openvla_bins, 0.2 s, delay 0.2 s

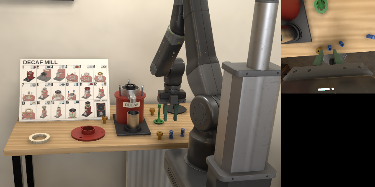R 126 104 1477, -3 95 32, 99 -2 16, 32. Base. Camera 652, 3 -95 -32

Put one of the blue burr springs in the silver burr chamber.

128 132 129 128 128 128 74 128 128 128
